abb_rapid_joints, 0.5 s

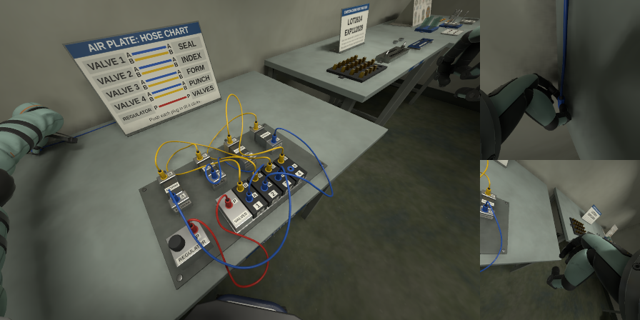R joints 107 85 -46 114 130 -123 95, 499 -259 252, 0 -7 -100, 100 0 0, 12, tips 14 22 90, 15 57 92, 5 37 62. L joints 73 76 -67 31 64 -72 40, 506 799 3, -52 50 -69, -69 -72 0, 3, tips 15 -27 90, 16 -48 91, 6 -37 57. Torso joints 137. Base. Head 9 33. Camera 223 14 380, 64 12 -75, 14 -99 -4
T_ROB_R: MoveAbsJ [106.7,85.4,-46.0,114.1,129.9,-122.9,94.7], vmax, fine, tool0;
T_ROB_R: g_MoveTo 12.2;
T_ROB_R: Set_thumb [14.4,21.9,90.3];
T_ROB_R: Set_index [14.7,56.8,91.5];
T_ROB_R: Set_middle [4.6,36.6,62.1];
T_ROB_L: MoveAbsJ [73.2,76.4,-66.7,31.0,64.3,-71.9,40.5], vmax, fine, tool0;
T_ROB_L: g_MoveTo 3.1;
T_ROB_L: Set_thumb [15.0,-27.0,89.6];
T_ROB_L: Set_index [15.8,-48.5,91.3];
T_ROB_L: Set_middle [5.6,-36.8,56.6];
Set_torso [136.8];
Set_base [0.0,0.0,0.0];
Set_head [8.5,33.3];

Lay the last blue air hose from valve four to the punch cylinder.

T_ROB_R: MoveAbsJ [106.4,85.4,-45.9,114.3,129.7,-122.7,94.7], vmax, fine, tool0;
T_ROB_R: g_MoveTo 12.3;
T_ROB_R: Set_thumb [14.4,21.7,90.3];
T_ROB_R: Set_index [14.6,56.8,91.4];
T_ROB_R: Set_middle [4.6,36.5,62.2];
T_ROB_L: MoveAbsJ [77.1,89.4,-68.2,49.6,70.8,-81.3,42.7], vmax, fine, tool0;
T_ROB_L: g_MoveTo 0.0;
T_ROB_L: Set_thumb [15.5,-34.0,87.1];
T_ROB_L: Set_index [15.9,-42.3,88.6];
T_ROB_L: Set_middle [5.6,-37.9,52.6];
Set_torso [138.0];
